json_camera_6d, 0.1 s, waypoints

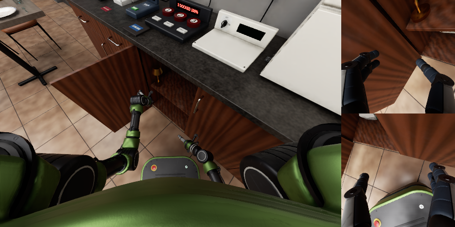R 133 202 861, 3 -6 100, 92 40 0, 126, tips 0 -75 146, 12 74 147, -12 74 147. L -209 -149 943, -25 -46 85, 74 48 47, 80, tips 0 49 146, 12 -48 146, -12 -48 146. Camera 1297, 0 -48 -88
{"right": {"position": [0.133, 0.202, 0.861], "rotation": [0.394, -0.917, -0.064, 0.918, 0.395, -0.003], "gripper": 0.126, "thumb": [0.000, -0.075, 0.146], "index": [0.012, 0.074, 0.147], "middle": [-0.012, 0.074, 0.147]}, "left": {"position": [-0.209, -0.149, 0.943], "rotation": [0.623, -0.751, -0.220, 0.740, 0.476, 0.475], "gripper": 0.080, "thumb": [0.000, 0.049, 0.146], "index": [0.012, -0.048, 0.146], "middle": [-0.012, -0.048, 0.146]}}

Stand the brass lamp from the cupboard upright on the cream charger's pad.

{"right": {"position": [0.133, 0.202, 0.861], "rotation": [0.394, -0.917, -0.064, 0.919, 0.395, -0.003], "gripper": 0.126, "thumb": [0.000, -0.075, 0.146], "index": [0.012, 0.074, 0.147], "middle": [-0.012, 0.074, 0.147]}, "left": {"position": [-0.203, -0.157, 0.941], "rotation": [0.697, -0.686, -0.207, 0.683, 0.549, 0.481], "gripper": 0.080, "thumb": [0.000, 0.050, 0.146], "index": [0.012, -0.048, 0.147], "middle": [-0.012, -0.048, 0.147]}}
